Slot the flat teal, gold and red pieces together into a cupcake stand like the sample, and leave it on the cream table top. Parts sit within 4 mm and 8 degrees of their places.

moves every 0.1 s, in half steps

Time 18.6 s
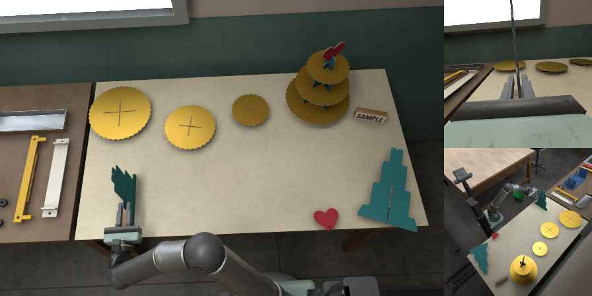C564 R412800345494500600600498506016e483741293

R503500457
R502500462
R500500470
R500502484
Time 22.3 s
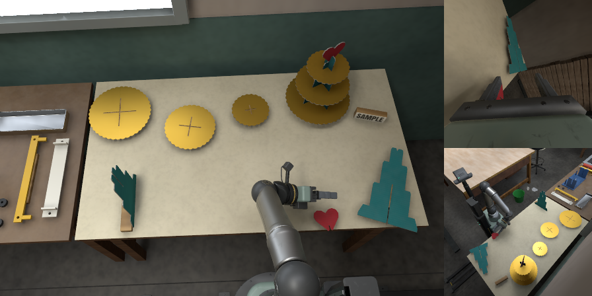C564 R582796349592538505538411474073e535719275

R601534538480520484500e500524621
R599536541480520486500
R595540541480518486500
R588540542480516486500
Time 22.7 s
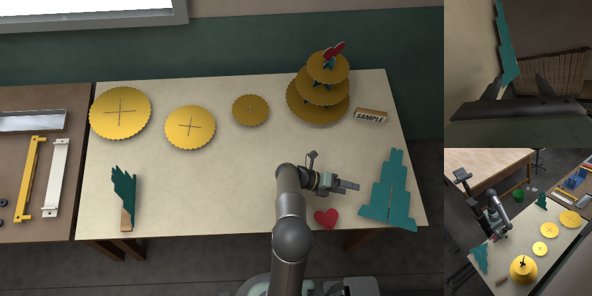C564 R602803356595529487526405482073e536726301

R577540541482514488500
R565536537487512489500
R554530532489510491500
R541524525491508493500
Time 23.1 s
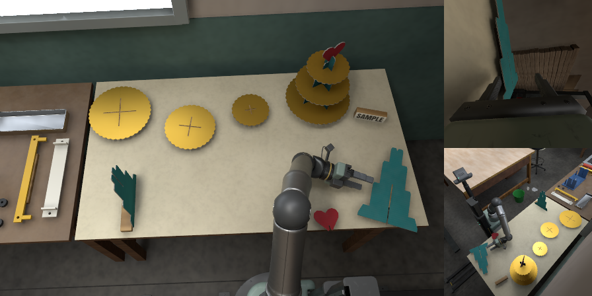C564 R620812365594517472516402493073e540738321

R530518519493506495500
R515510510
R504504504
hold
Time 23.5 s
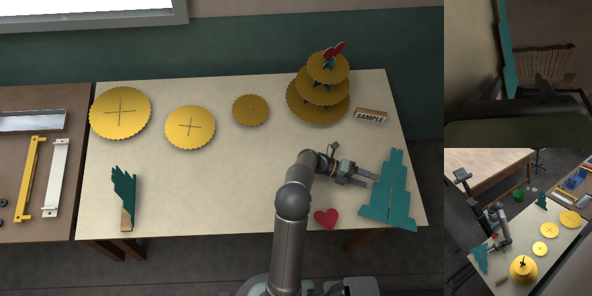C564 R624814367594514468514401496073e542743327

hold
R513506494
R527512489e518504502
R535510486
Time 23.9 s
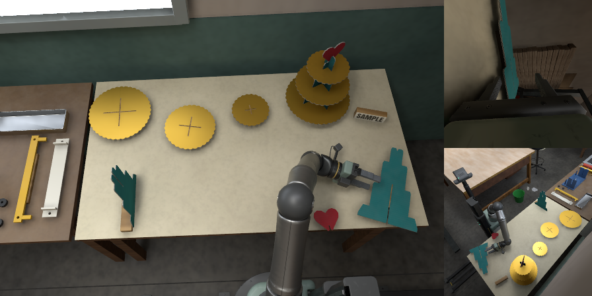C564 R628816366594514469513401495073e544743327

R537504486
R537502488
R533500490
R517500494
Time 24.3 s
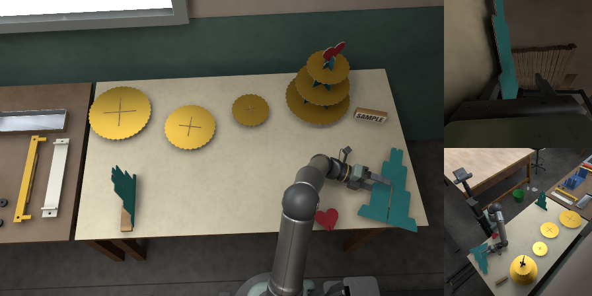C564 R635816363594514469513401495073e547744327

R506500497
hold
R500500500500500500460
R498500500500500500460
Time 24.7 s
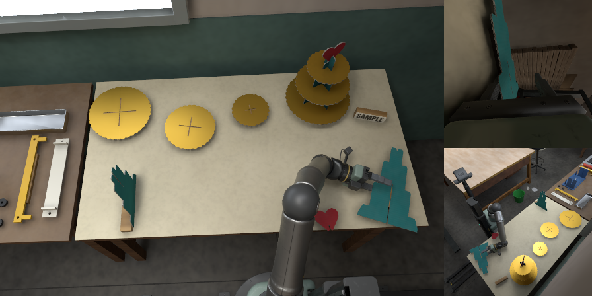C564 R635816363594514469514401495056e547743327

R498500500500500500460
R500500500500500500460
hold
hold
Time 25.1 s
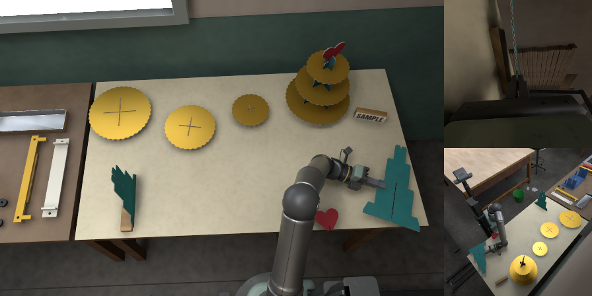C564 R635816363594514469514401495003e547743327

hold
hold
hold
hold
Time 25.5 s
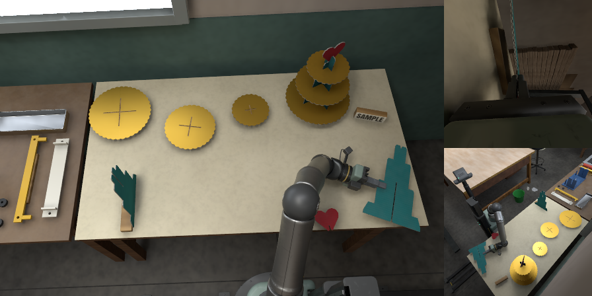C564 R635816363594514469514401495002e547743327

R500496500
R500484500
R500470500
R500460500
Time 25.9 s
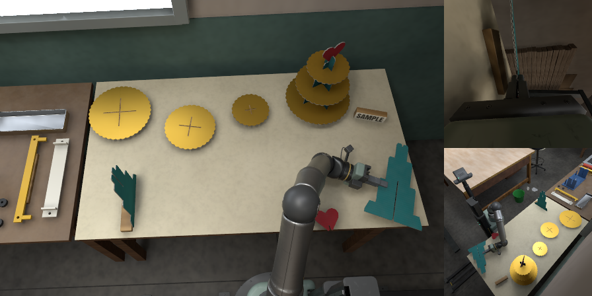C564 R635812363594514469514401495002e547742325

R500456500
R500460500
R500470500
R500484500
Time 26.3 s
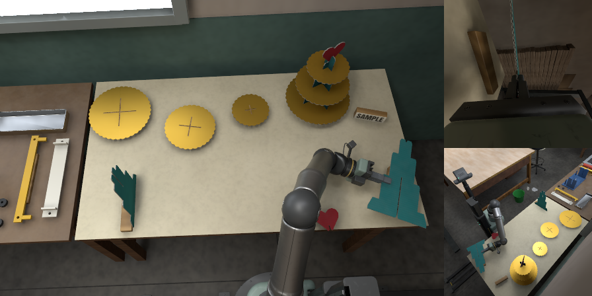C564 R635804363594515469514401495002e546738321

R500494500
hold
hold
R493486513507492493500
R487468528514484486500
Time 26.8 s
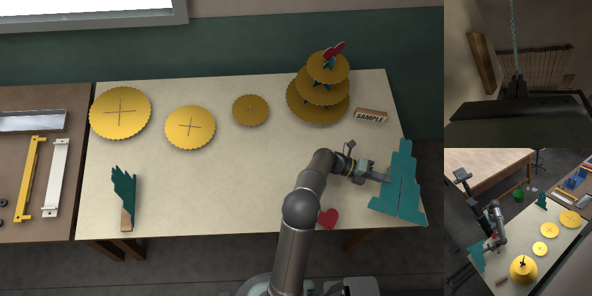C564 R635802364595513471512401494002e545737320

R481454543522478481500
R478444551528474479500
R471434558533468476500
R465430563535464476500e487480471
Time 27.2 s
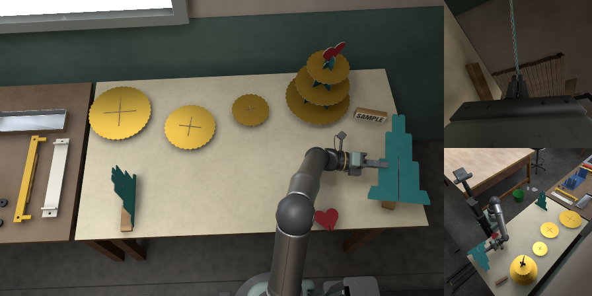C564 R630790375600501493499404474002e541734315

R455430566536462478500
R447430567536460482500
R441430565536460484500
R437430564537458486500
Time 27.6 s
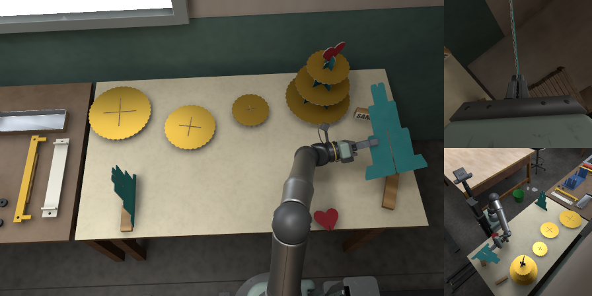C564 R618774390597485520498415447002e537730309

R431432561535456488500
R424434557535456492500
R418434556534454494500
R412434553532454494500
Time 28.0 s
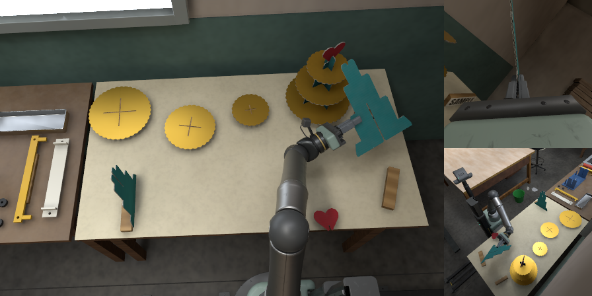C564 R601759403584470546515432428002e535727303

R407436547532452496500
R402438544530450498500e501490476
R400440536528450499500e503490473
R395442530526450499500e499492476
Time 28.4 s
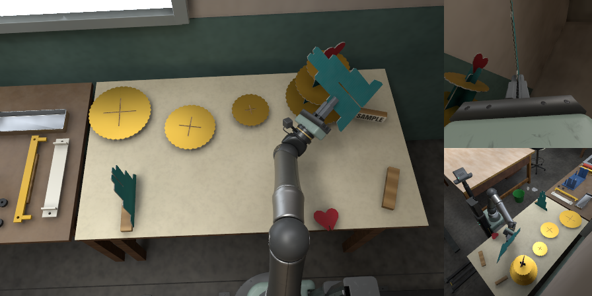C564 R579745412562456565542450425002e534725297

R388442527524448501500
R388442523523448503500
R385446516521446504500
R380450508516446502500
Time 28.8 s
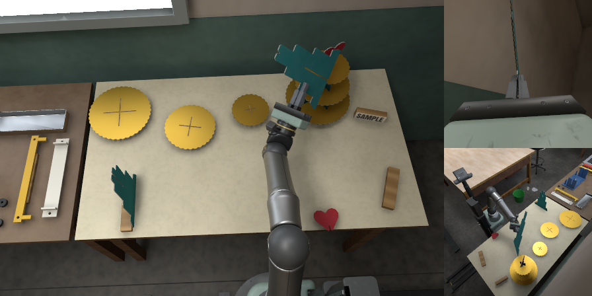C564 R557734417538446575568462437002e533723293

R379450502514446502500
R377452498515444504500
R376456490513444505500
R375460484508444503500
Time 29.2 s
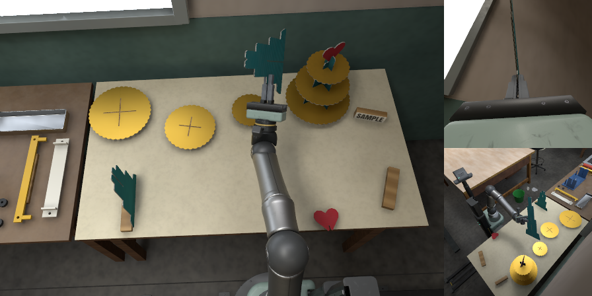C564 R526722417503437577592471472002e532722289

R376462476506444501500
R376464470504442502500
R375468464500442500500
R376472460498442498500
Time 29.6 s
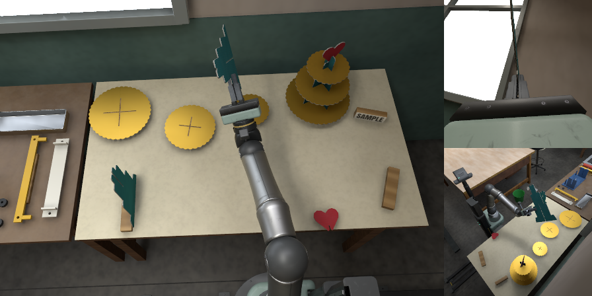C564 R498714410471435570595473514002e531721286

R380476454498444496500
R381482450495444495500
R383486445491444493500
R386490441489444491500
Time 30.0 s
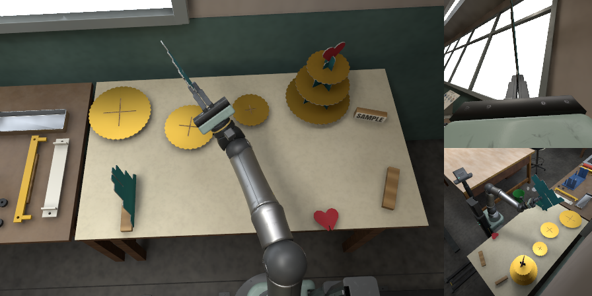C564 R471709399442439553579471554002e530721284

R392496436486446487500
R396502434484448486500
R399506429482450482500e500498500
R403514429479452478500
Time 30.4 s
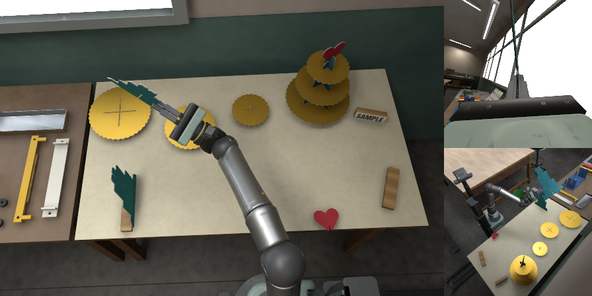C564 R447710384418452531548473584002e530720283

R411518430477454475500
R415524431476456471500
R426530438476462467500
R435536445474470465500
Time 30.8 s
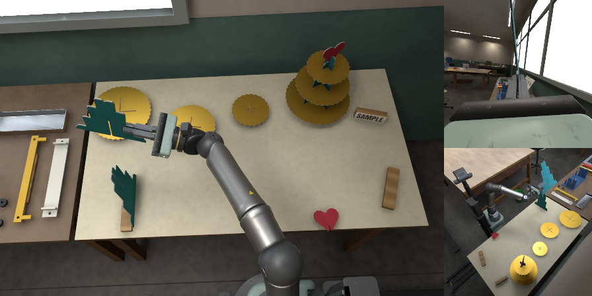C564 R431714370405472511516481597002e528721284

R444536454476476465500
R456534465480482466500
R471538477485488476500
R484540486490492485500
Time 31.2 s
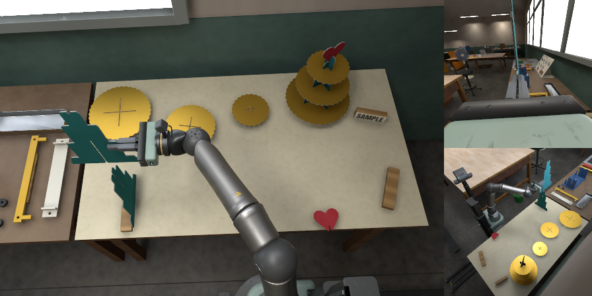C564 R419722361400499497497496600002e525721286

R493538495
R498528498
R500514498500500500500
R500504500
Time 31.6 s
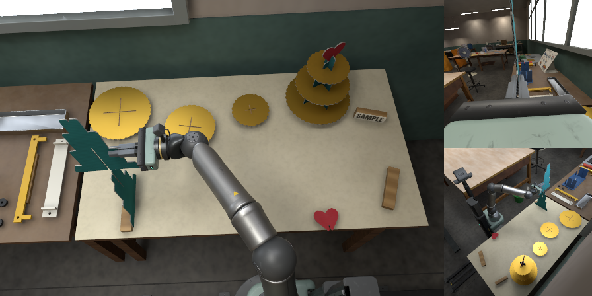C564 R418729359400503494494500600002e525722286

hold
hold
R504508500
R506518499
R504520502
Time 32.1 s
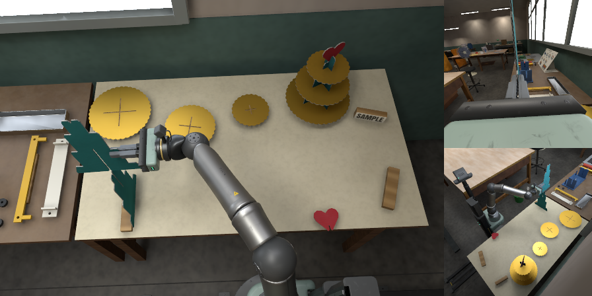C564 R418731359400503495495500600002e525722286

R502522502
R500534500
R500548498
R502558500
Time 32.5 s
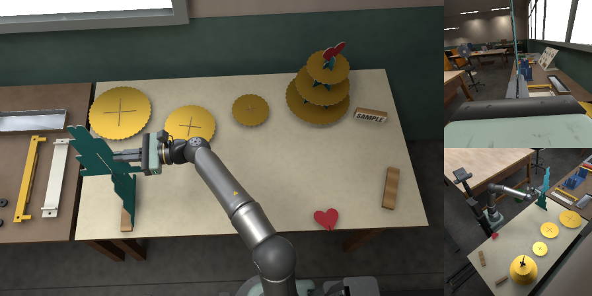C564 R419737359400503495495500600002e525722287

R502564500
R502568500
R502568498
R502564498
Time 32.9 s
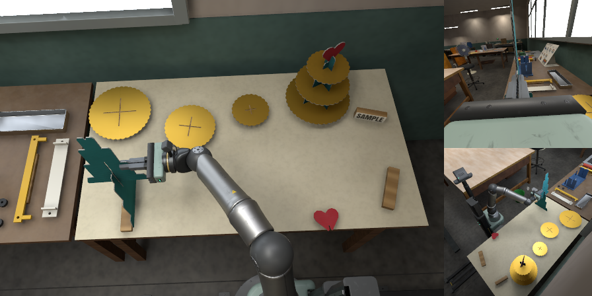C564 R419754359400503495495500600002e523723290

R502560496e498508520
R502556496
R502552496
R502552496
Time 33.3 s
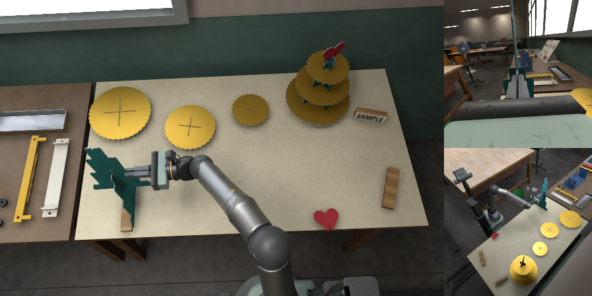C564 R420765358400503495495500600002e523724294

R504556500
R506558499500498502500
R504562500
R504564502500500502500
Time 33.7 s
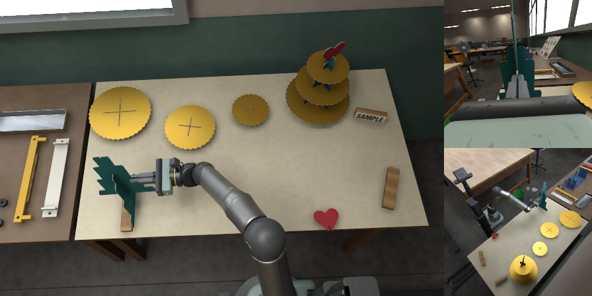C564 R420778358400502494494500600002e520727300

R502562500
R502552500
R502538500498500502500
R502520500
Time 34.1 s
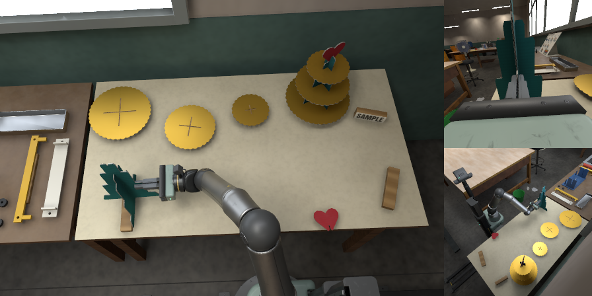C564 R421791358400500494494500600002e518731306

R500506500500500500500
hold
R500500500
R504500502
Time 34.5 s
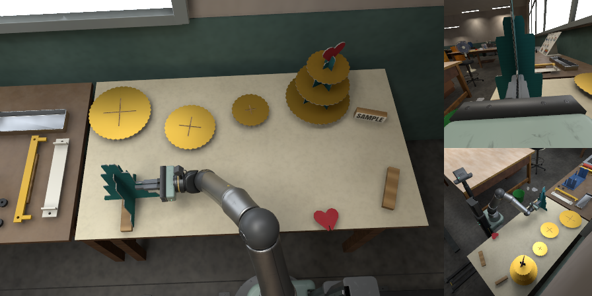C564 R421792358400500494494500600002e518731306

R517500504
R533500506
R551500508
R564500511
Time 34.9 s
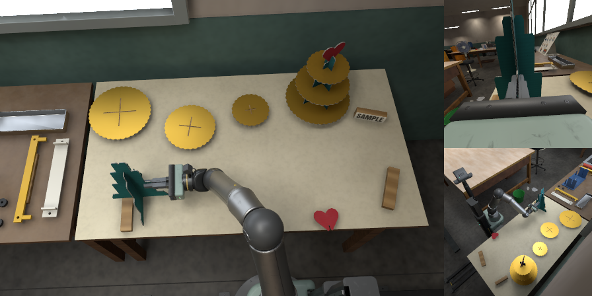C564 R430792360400501494494500600002e520730306

R568500512
R568500512
R568500512
R566502512
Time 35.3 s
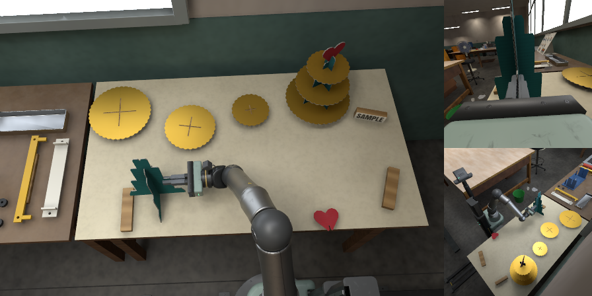C564 R445792363400501494494500600002e525729305

R560510513500498500500
R554516512e520506518
R552520510500496500500
R549522508
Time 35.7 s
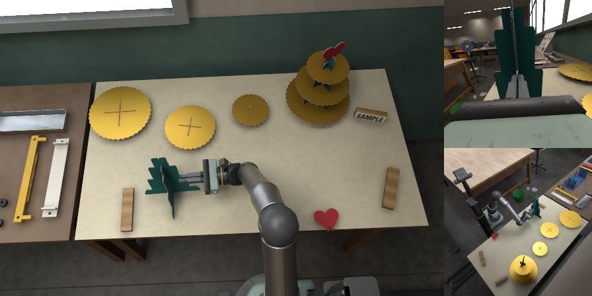C564 R458796365400501492492500600002e529730308

R543520509500498500500
R535516506500498500500
R521510506500498500500
hold
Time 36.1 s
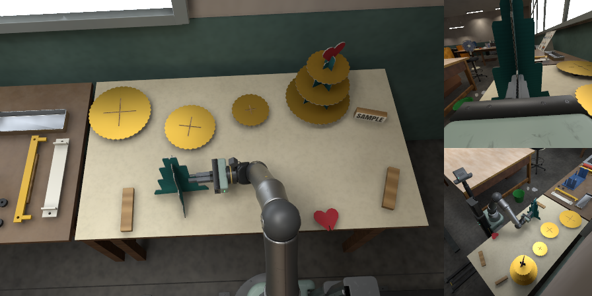C564 R464799366400500491491500600002e531731311

hold
hold
R498500502500492500500
R498502504500484500500
R500504504
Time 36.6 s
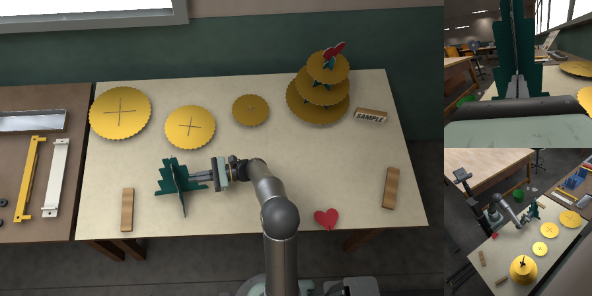C564 R464799367401501485485500599002e531733314

R500504500500496500500
R500502500
hold
hold
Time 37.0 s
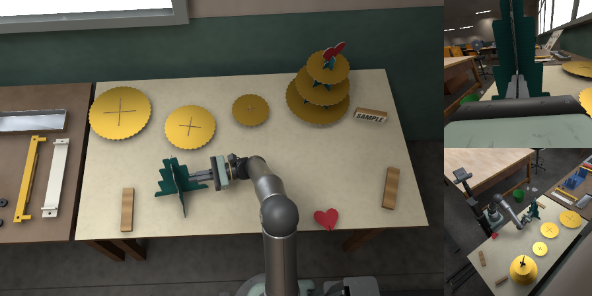C564 R464799367401501483483500599002e531734315

R500500500500500500520
hold
hold
hold
R502500502
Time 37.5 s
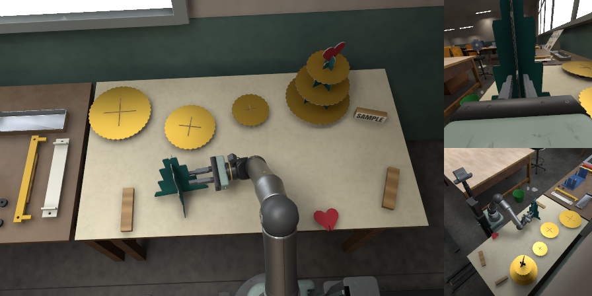C564 R464799367401500483483500599022e531734315

R519500504
R537498506
R549496506
R551496508
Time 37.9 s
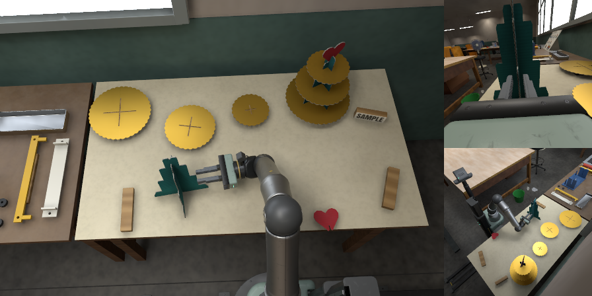C564 R471799368401501483483500599022e533734315

R545498509
R535498506
R518498502
R506500501
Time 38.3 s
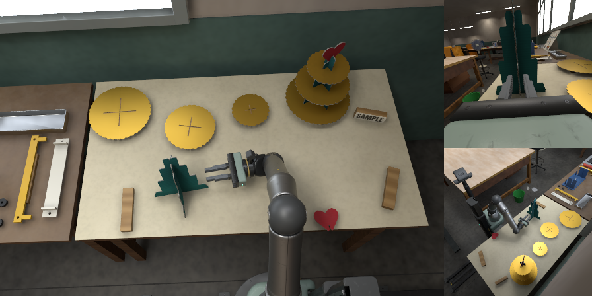C564 R479798369401501483483500599022e536734316

hold
R500500500
R500496500502500500506
R499480508508500499500
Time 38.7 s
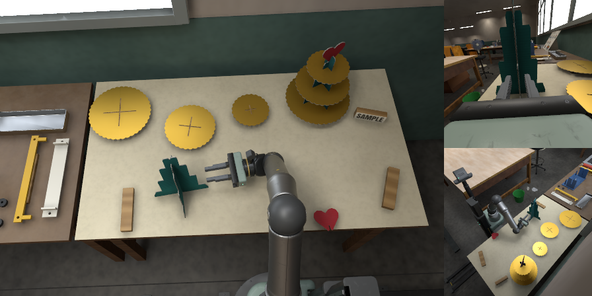C564 R479798370401501483483499599028e536734316

R500460516514500500512
R499440522522500501500
R499422526528500501515
R499404526532500500500
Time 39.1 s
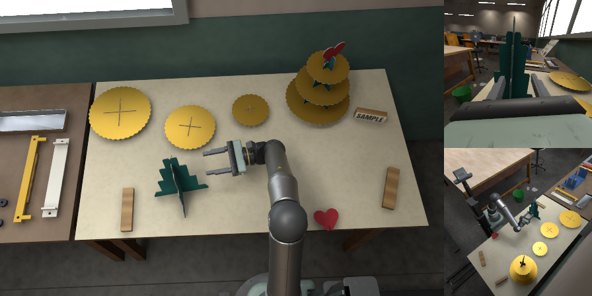C564 R478783375401504483483480597055e535731311

R501390524536500500515
R500384516538500502500
R499384508536500502504
R498384502536500502500
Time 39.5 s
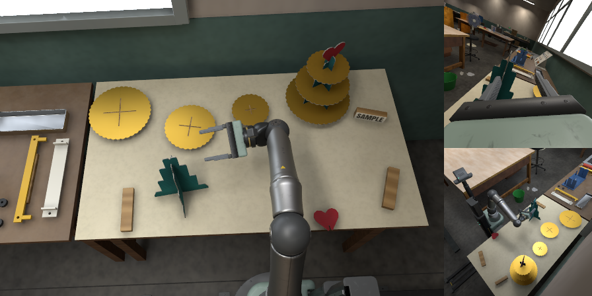C564 R478757378402508485482454587074e536726302

R500386496536500502500
R501394490532500500500
R500404484528500501500
R500418482524500501500
